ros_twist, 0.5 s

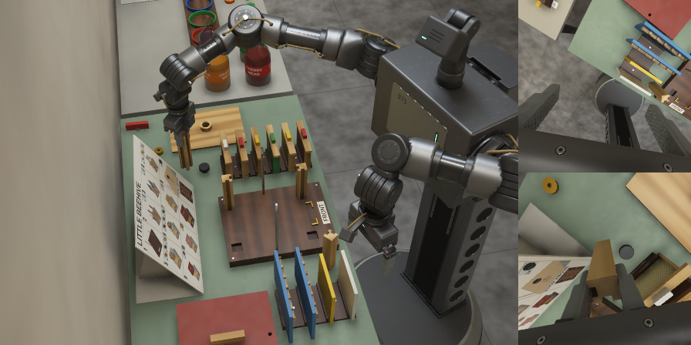R 581 -529 939, 0 -1 -100, -82 -57 0, 29. L 464 260 1197, 0 0 -100, 0 -100 0, 110. Base. Camera 1062 911 2382, -31 -61 -73, -87 49 -3

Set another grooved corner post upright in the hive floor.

right_twist: {linear: {x: -0.031, y: 0.111, z: 0.094}, angular: {x: 0.00, y: 0.00, z: 0.70}}
right_gripper: {position: 0.000}
left_twist: {linear: {x: 0.000, y: 0.000, z: 0.000}, angular: {x: 0.00, y: 0.00, z: 0.00}}
left_gripper: {position: 0.110}
cmd_vel: {linear: {x: 0.000, y: 0.000}, angular: {z: 0.000}}
